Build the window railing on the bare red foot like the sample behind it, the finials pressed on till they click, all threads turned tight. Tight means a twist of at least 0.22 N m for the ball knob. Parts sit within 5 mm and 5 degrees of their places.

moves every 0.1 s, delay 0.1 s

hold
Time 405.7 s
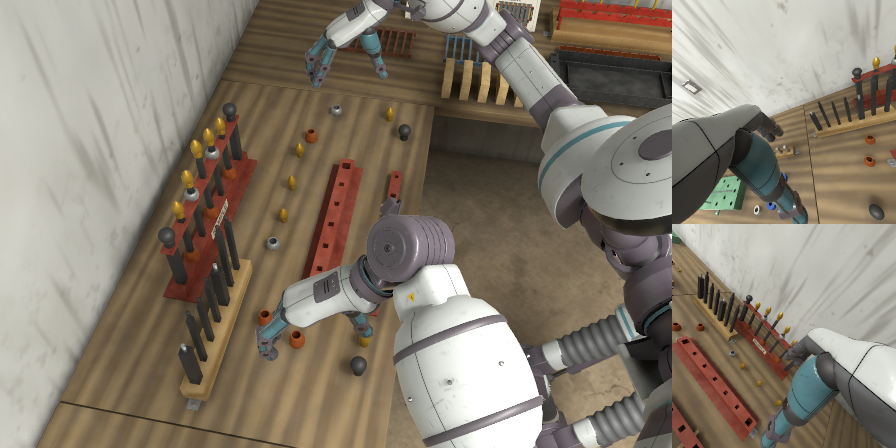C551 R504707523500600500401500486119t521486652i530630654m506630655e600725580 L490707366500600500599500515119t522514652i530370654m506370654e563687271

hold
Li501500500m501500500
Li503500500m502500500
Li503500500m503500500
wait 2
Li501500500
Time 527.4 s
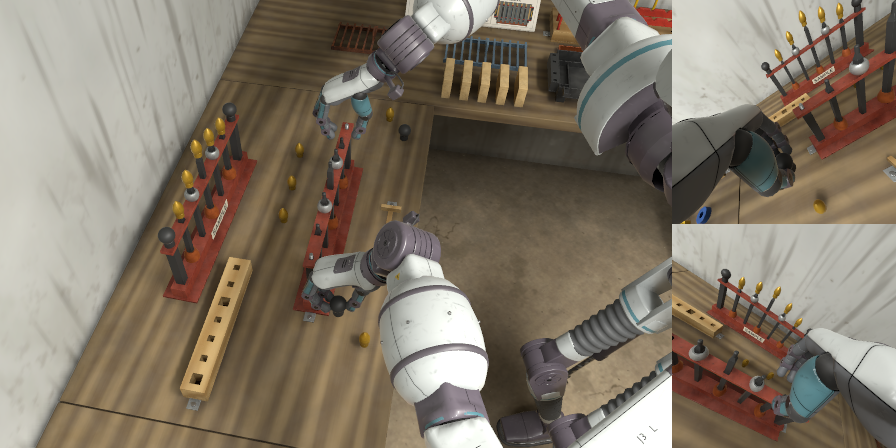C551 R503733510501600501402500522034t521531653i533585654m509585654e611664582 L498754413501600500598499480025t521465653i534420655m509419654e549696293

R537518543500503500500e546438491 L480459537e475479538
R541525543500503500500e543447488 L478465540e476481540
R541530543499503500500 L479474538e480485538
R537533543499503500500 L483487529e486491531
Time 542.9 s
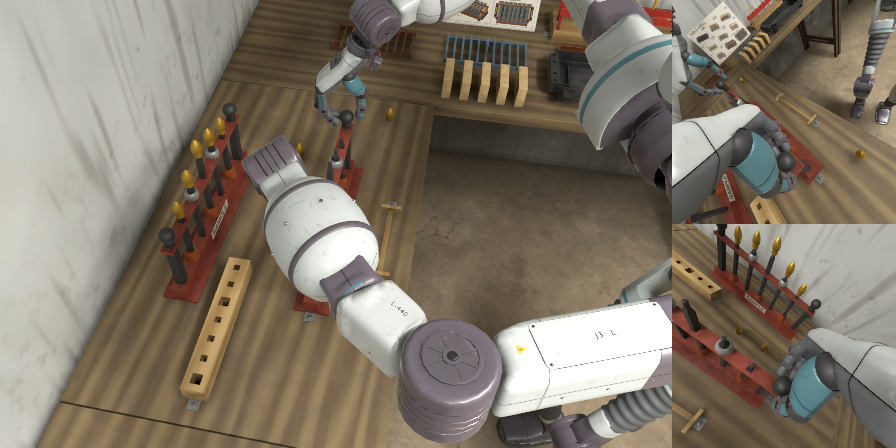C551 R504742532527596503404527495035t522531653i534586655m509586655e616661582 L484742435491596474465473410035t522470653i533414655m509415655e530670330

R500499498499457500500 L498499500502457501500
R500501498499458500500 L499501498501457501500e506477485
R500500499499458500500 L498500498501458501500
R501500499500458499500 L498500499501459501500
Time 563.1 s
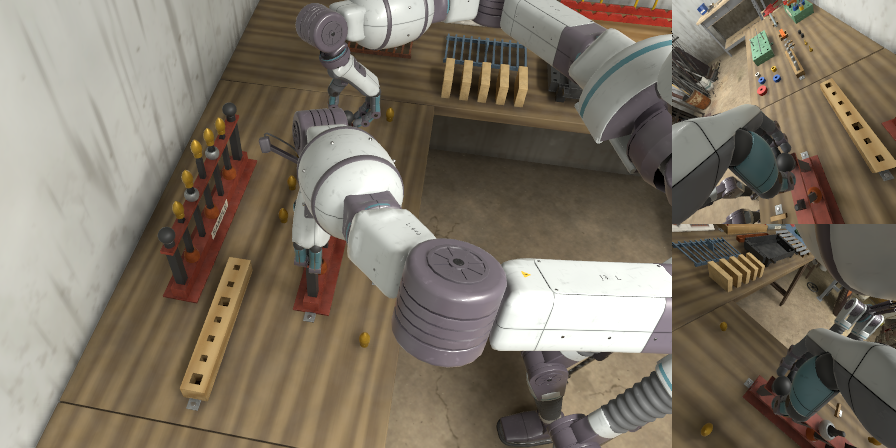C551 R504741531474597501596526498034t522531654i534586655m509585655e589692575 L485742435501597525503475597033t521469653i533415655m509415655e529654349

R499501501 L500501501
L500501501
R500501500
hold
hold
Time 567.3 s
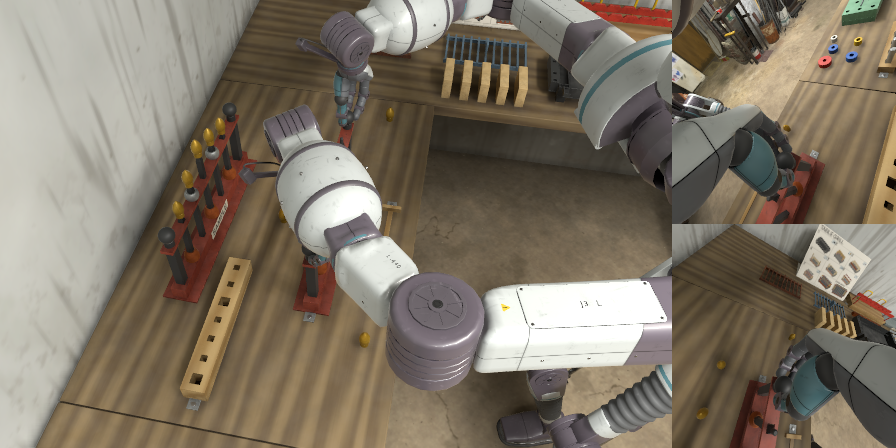C551 R504742532488597477543525587025t522537652i534581654m509582654e595689578 L485742435484597520439474575024t521464653i534419654m509420654e527672350

L500500500499501501500
hold
hold
R500499500t502515496i498493498m500493498 L500499500t501490498i499506499m500504499
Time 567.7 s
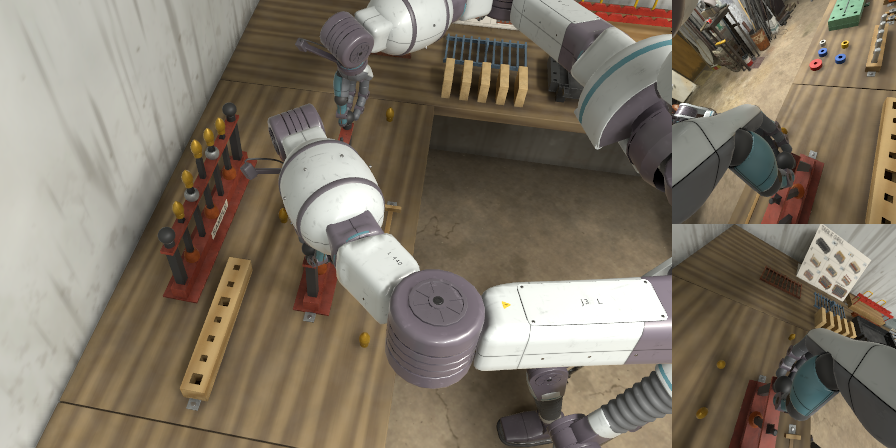C551 R504742532488597477543525587025t522537652i534581654m509582654e595689578 L485742435484597520440474576024t521464653i534419654m509420654e527672350

R499499500500498500500t500503499i500498499m500498499 L500499500500498500500t500498500i500502500m500501500
R499499500500489500500t500499500i500501500m500501500 L500499500500488500500t500501500i500499500m500499500
R499499500501476500500 L500499500500476500500
R499499500501461500500t500499500m500501500 L500500501500460500500t501501500m500499500e500508499
R498500500500450500500i500501500m500501500 L501500502500447500500i500499500
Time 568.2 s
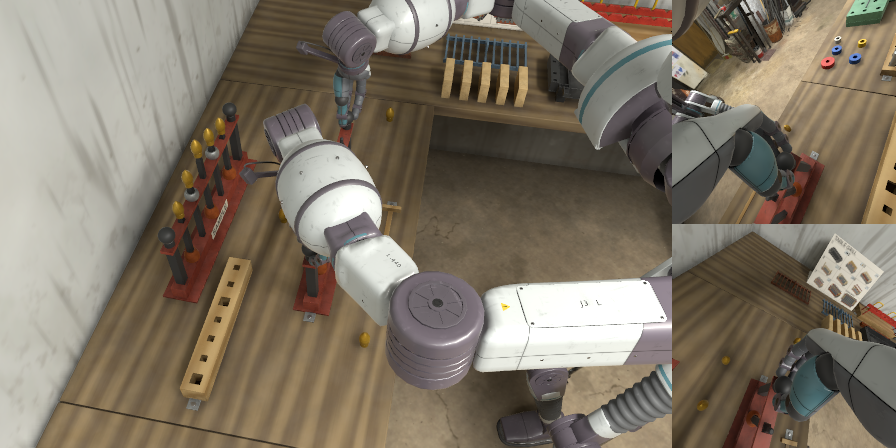C551 R504742531495597476521525595028t522535653i535583654m509584654e599684579 L485742435479597515423474559028t520466653i535417655m509418654e527674350

R498500501500445500500t500498500i500502500m500502500 L501500503500441500500t501502500i500498500m500498500e502509487
R498499500500444500500 L500500502501440500500i500497499m500498499
R498498499499445501500t499499500m500500499 L498499502501441500500e503505477
R499499498499446501500m500499500 L498500502501442500500i499500500
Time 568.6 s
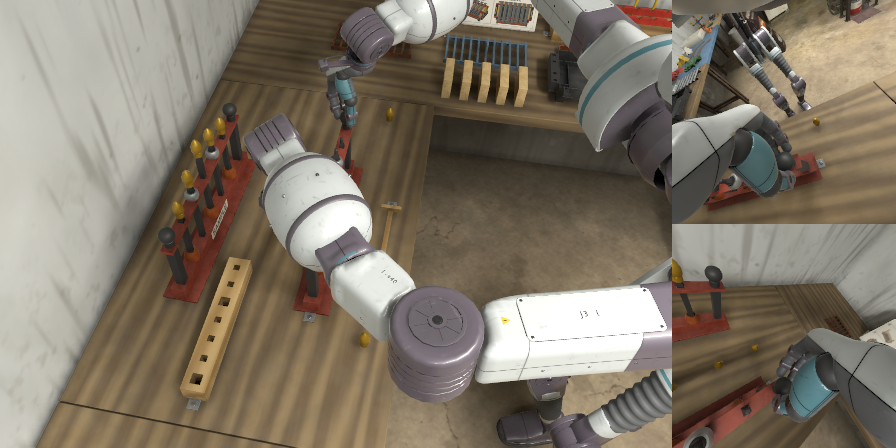C551 R504742532516597480447525581032t522532653i535584654m509585654e609669582 L485742435474596493406473481032t521468653i535415654m509416654e528678344

R499499499499449501500t499499500e521471501 L498500501502445500500t500501500e505499470
R499500499499452501500 L499501501502448500500m500499501
R498500499499454501500i499501500 L498500500502451500500e506494471
R499500498499456500500t500499500m500501500 L498500500501453500500
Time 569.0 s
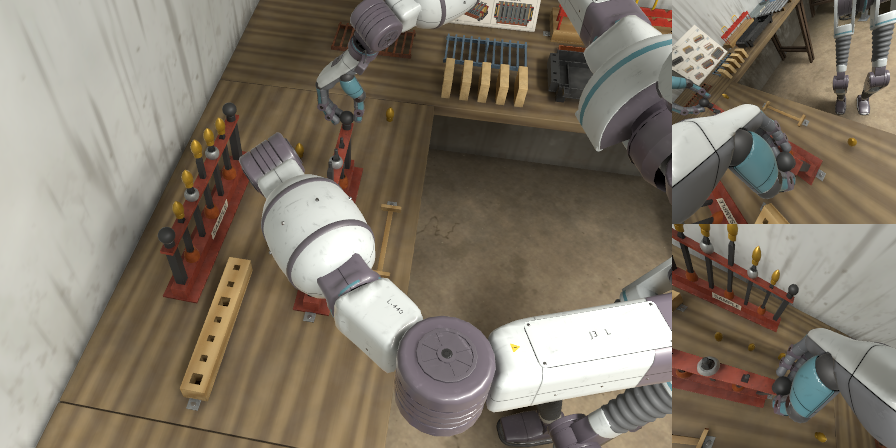C551 R504742532526597496407526524032t522532653i535585654m509584654e615660582 L484742435486596477448473419033t521469653i534415654m509415654e530676333

R499499499499457500500 L497499499501453501500e506486475
R500500498498458500500 L498500500501454501500
R500500498498459500500 L499499500501455501500e506481482
R500500498499459500500 L499499499501456501500
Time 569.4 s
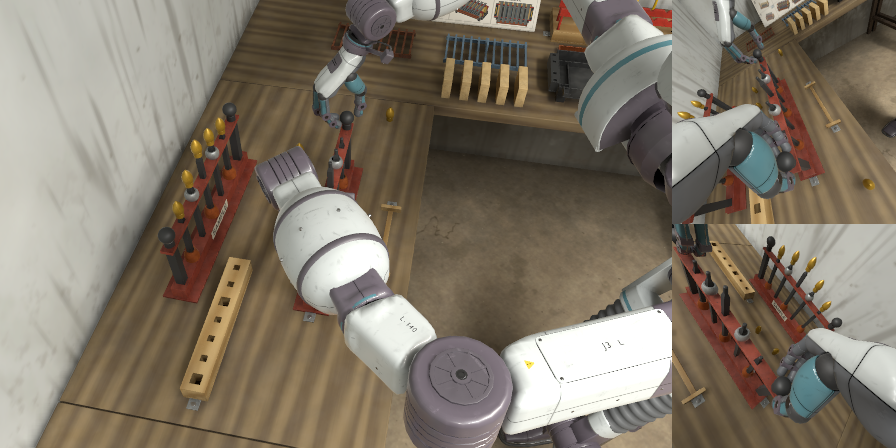C551 R504742532524596511410527464034t521531653i534585654m509585654e615661582 L484742435504596473510472404034t521469653i534415654m509414655e532670325

R500500499500459500500 L498500499501457501500e504478491
R501501499500460499500 L499502498501457501500
R501500499500460499500 L499500498500457501500e502486498
R501500499500459499500 L499499498500457501500
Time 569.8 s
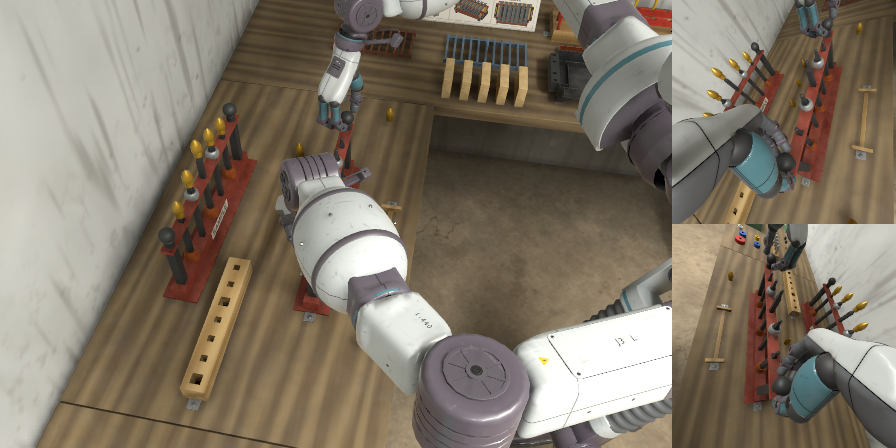C551 R504742532514596523446527420034t521531653i534585654m509585654e610668582 L484743435518596480566473430034t521469653i534415654m509414655e533662322

R501500499500459499500 L499500498500456501500
R502501499500457498500 L500501498500454501500
R502500499501455499500 L500500499500452500500e496490517
R502501500501453499500 L501500499499449500500
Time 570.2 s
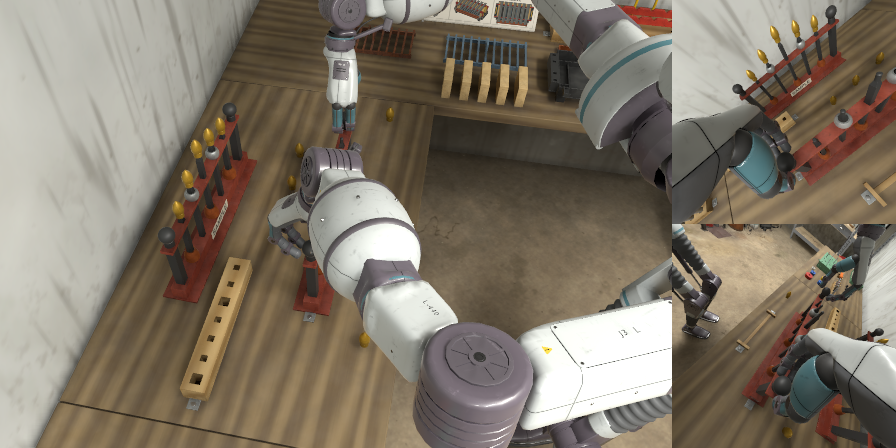C551 R504742531498596526503526404034t521531653i534586654m509585654e602679580 L484742435526596496595474485034t521469653i534415654m509414655e532659326

R502500501501450499500 L501500498499446500500e494494526
R502500501501447498500e475524490 L502500498499444500500
R502500501502446498500 L502500498499442500500
R501500501502445499500 L503501499498441500500e493506533
